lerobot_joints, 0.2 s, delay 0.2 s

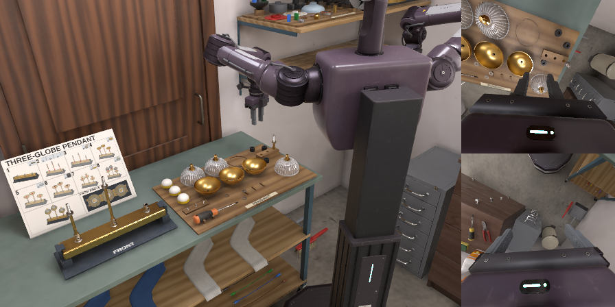R joints -23 129 23 109 -76 32 157, 424 -365 366, -7 -4 -100, 48 88 -6, 110. L joints 111 44 -124 96 -69 13 1, 509 259 229, 0 -1 -100, 66 -75 1, 36. Torso joints 856. Base. Camera -1009 514 933, 87 -7 -49, -11 -99 -4
{"right_j1.pos": -23.3, "right_j2.pos": 129.1, "right_j3.pos": 22.8, "right_j4.pos": 109.4, "right_j5.pos": -75.8, "right_j6.pos": 31.8, "right_j7.pos": 156.6, "right_grip.pos": 100, "left_j1.pos": 110.8, "left_j2.pos": 44.4, "left_j3.pos": -124.1, "left_j4.pos": 95.7, "left_j5.pos": -69.0, "left_j6.pos": 12.9, "left_j7.pos": 0.6, "left_grip.pos": 33, "t1.pos": 855.6, "forward.pos": 0.0, "left.pos": 0.0, "turn_left.pos": 0.0}

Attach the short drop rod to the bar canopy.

{"right_j1.pos": -23.4, "right_j2.pos": 129.0, "right_j3.pos": 22.6, "right_j4.pos": 109.2, "right_j5.pos": -75.8, "right_j6.pos": 31.8, "right_j7.pos": 156.4, "right_grip.pos": 100, "left_j1.pos": 110.8, "left_j2.pos": 44.2, "left_j3.pos": -124.0, "left_j4.pos": 95.7, "left_j5.pos": -69.1, "left_j6.pos": 12.9, "left_j7.pos": 0.7, "left_grip.pos": 33, "t1.pos": 855.6, "forward.pos": 0.1, "left.pos": -0.3, "turn_left.pos": 0.0}
